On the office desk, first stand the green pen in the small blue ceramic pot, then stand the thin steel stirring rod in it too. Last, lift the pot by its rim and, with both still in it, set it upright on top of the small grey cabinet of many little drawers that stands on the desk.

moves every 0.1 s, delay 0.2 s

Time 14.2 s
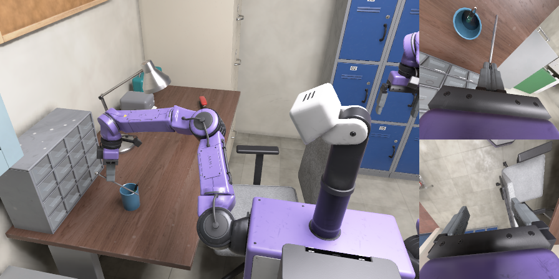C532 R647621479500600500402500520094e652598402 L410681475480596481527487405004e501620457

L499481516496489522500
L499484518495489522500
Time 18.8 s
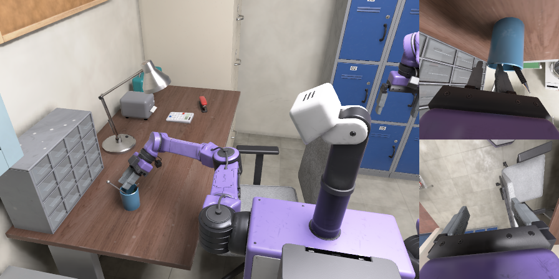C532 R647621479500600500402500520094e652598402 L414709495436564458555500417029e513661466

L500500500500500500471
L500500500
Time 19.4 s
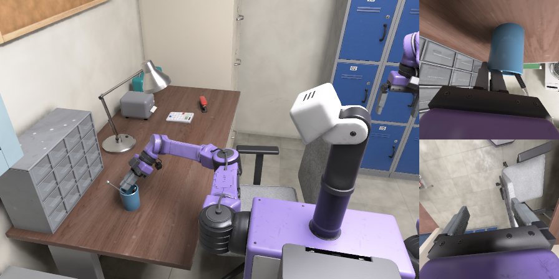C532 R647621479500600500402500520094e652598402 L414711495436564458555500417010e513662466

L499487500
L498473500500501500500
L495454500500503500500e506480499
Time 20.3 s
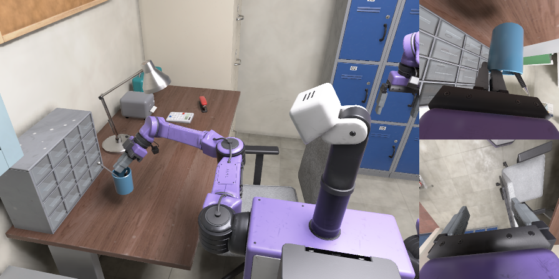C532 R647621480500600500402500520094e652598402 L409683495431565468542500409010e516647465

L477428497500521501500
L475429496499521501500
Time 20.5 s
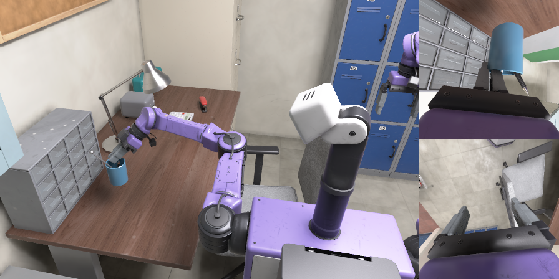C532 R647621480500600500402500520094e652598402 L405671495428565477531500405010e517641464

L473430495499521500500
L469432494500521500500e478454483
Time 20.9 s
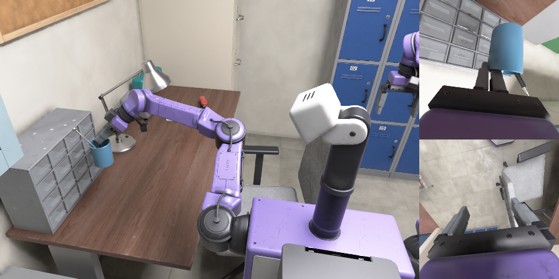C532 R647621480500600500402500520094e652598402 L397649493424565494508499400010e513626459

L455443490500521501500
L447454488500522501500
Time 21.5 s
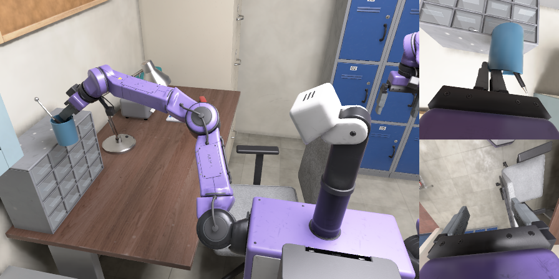C532 R647621479500600500402500520094e652598402 L372626488427565521472500404010e488608446

L442505487500513501500e435514473
L452508489500508501500e445521479
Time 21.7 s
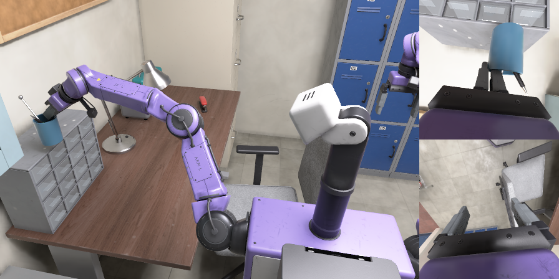C532 R647621479500600500402500520094e652598402 L361625486430565529462500407010e476608440

L462509492501505501500
L476507495
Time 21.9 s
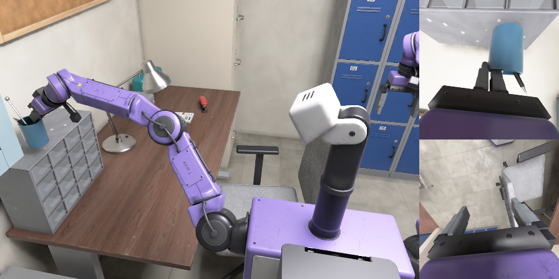C532 R646621479500600500402500520094e652598402 L352627484431565532457500410010e466611436

hold
hold
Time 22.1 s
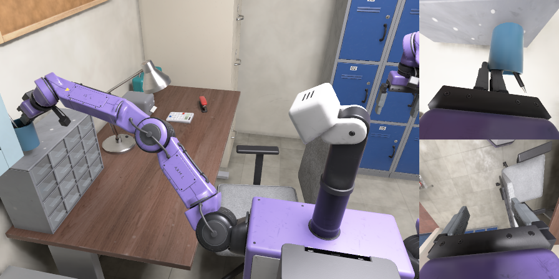C532 R646621479500600500402500520094e652598402 L347629483432565534455500411010e460614434

hold
hold
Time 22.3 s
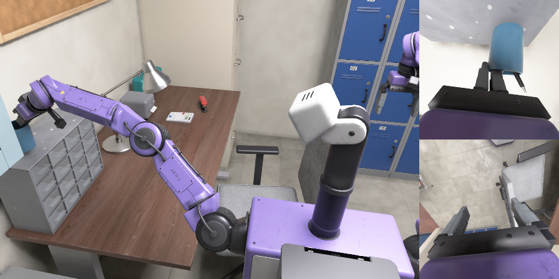C532 R646621479500600500402500520094e652598402 L346629483432564535455500411010e459615434

hold
L501509499
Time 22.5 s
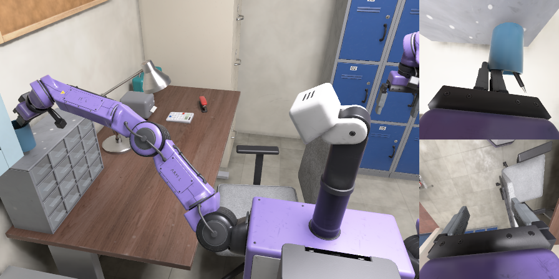C532 R647621480500600500402500520094e652598402 L346629483432564535455500411010e459615434

L501518499
L501522500
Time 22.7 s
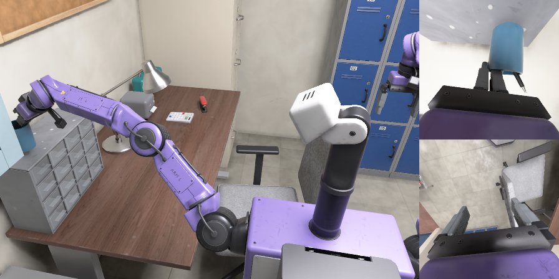C532 R646621479500600500402500520094e652598402 L346629483432564535455500411010e459615434

L501519500499500500500
L501512500
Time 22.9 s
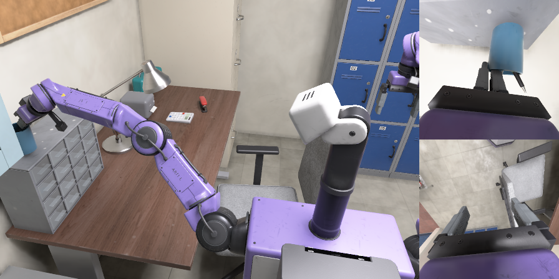C532 R647621479500600500402500520094e652598402 L346633482432564535455500411010e461614435

hold
hold
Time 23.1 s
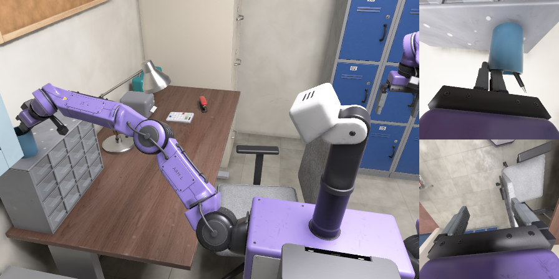C532 R647621480500600500402500520094e652598402 L346636483432564534455500411010e461614435

hold
hold
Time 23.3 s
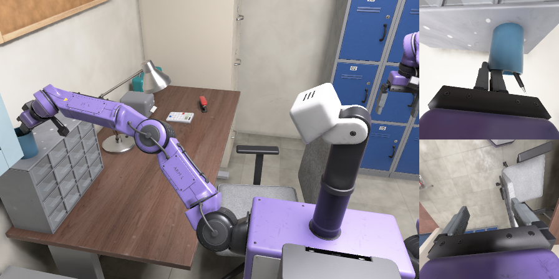C532 R647621479500600500402500520094e652598402 L346636483431564534455499411010e462614436

L500502499500499499520
hold
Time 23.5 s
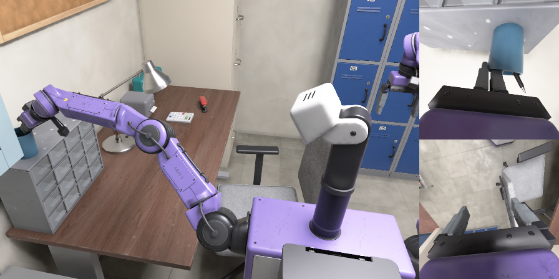C532 R647621479500600500402500520094e652598402 L346636483431564534455499411010e462614436

hold
L500500500500500500500
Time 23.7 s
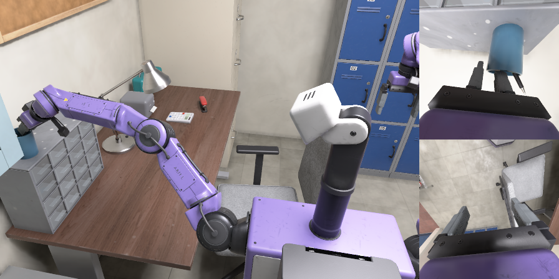C532 R647621479500600500402500520094e652598402 L346637483431564534455500410030e462614436

L501498499
L506490497
L511479494
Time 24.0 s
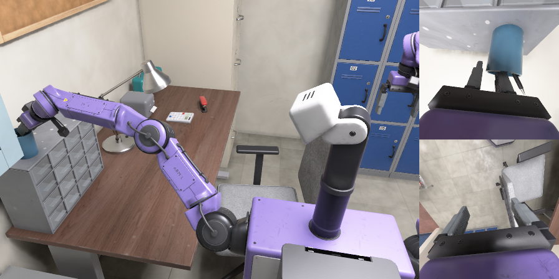C532 R647621479500600500402500520094e652598402 L346637482432565534456500410030e462614436

L517467492
L521459490
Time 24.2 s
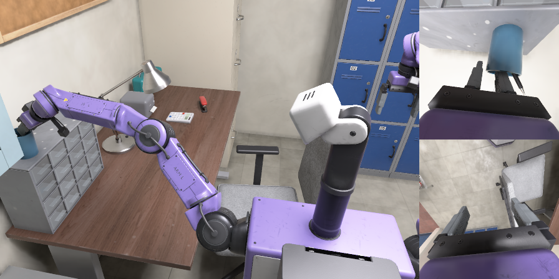C532 R647621479500600500402500520094e652598402 L347635482431564534455500410030e463613436

L523453489
L521452489e514484492
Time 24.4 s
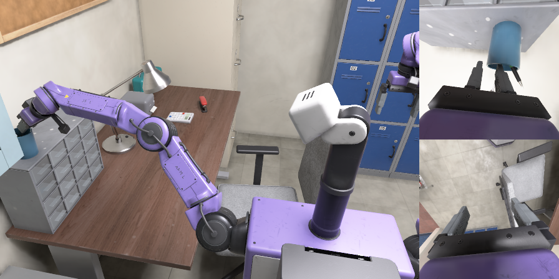C532 R646621479500600500402500520094e652598402 L349632481431564534455500410030e465611435

L518456490e509488492
L515463493e505492493
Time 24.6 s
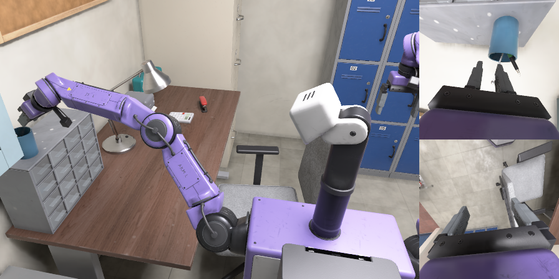C532 R647621479500600500402500520094e652598402 L353624479431564534455500411030e467608434

L510475496e502495495
hold
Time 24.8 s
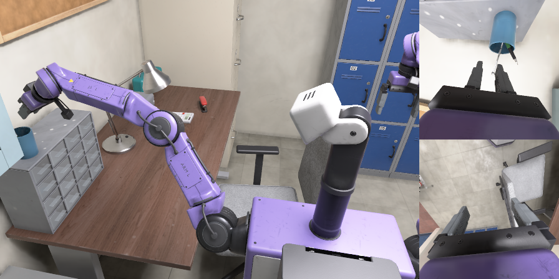C532 R647621479500600500402500520094e652598402 L356615477431564534455500410030e470605432

hold
hold
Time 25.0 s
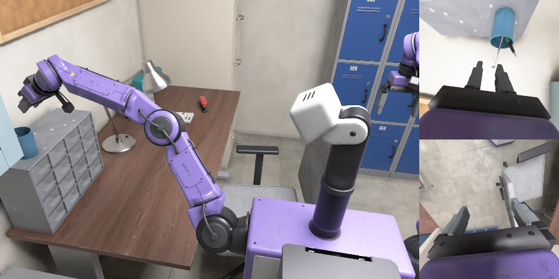C532 R647621479500600500402500520094e652598402 L358611477431564534455500410030e470604431

hold
hold
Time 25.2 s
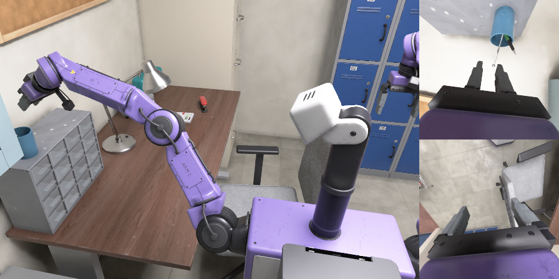C532 R647621479500600500402500520094e652598402 L358610477431564534455500410030e470604431

hold
hold
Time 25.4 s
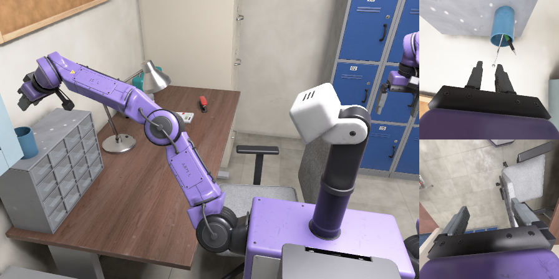C532 R647621479500600500402500520094e652598402 L358610477431564534455500410030e470604431

hold
hold
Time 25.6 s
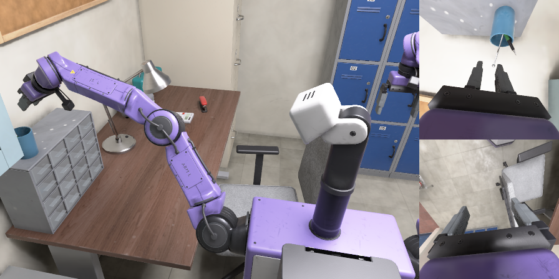C532 R647621479500600500402500520094e652598402 L358610477431564534455500410030e470604431

hold
hold
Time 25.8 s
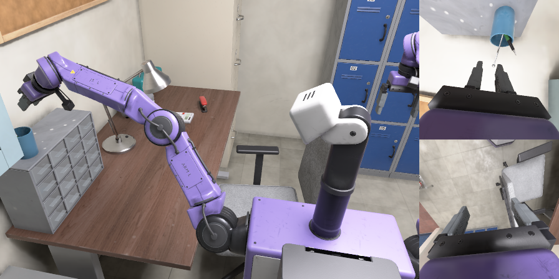C532 R647621479500600500402500520094e652598402 L358610477431564534455500410030e470604431

hold
hold
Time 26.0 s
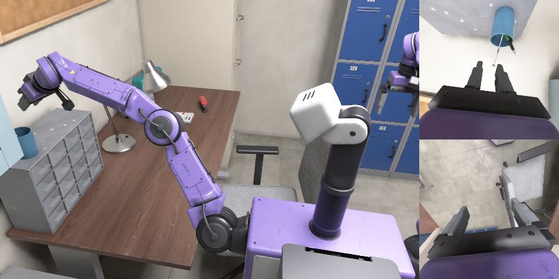C532 R647621479500600500402500520094e652598402 L358610477431564534455500410030e470604431

done
